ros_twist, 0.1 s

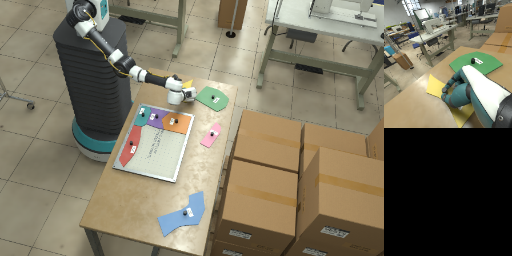R 608 -184 20, -31 67 -68, 91 42 0, 4, tips 15 31 124, 16 57 126, 7 44 69, -10 40 62, -20 38 55. Base. Camera 846 -1615 1517, -8 62 -78, 97 22 8

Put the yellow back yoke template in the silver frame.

twist: {linear: {x: 0.000, y: 0.000, z: 0.039}, angular: {x: 0.00, y: 0.00, z: 0.00}}
gripper: {position: 0.000}
thumb: {thumb_x: 0.000, thumb_y: 0.000, thumb_z: 0.000}
index: {index_x: 0.000, index_y: 0.000, index_z: 0.000}
middle: {middle_x: 0.000, middle_y: 0.000, middle_z: 0.000}
ring: {ring_x: 0.000, ring_y: 0.000, ring_z: 0.000}
little: {little_x: 0.000, little_y: 0.000, little_z: 0.000}
cmd_vel: {linear: {x: 0.000, y: 0.000}, angular: {z: 0.00}}
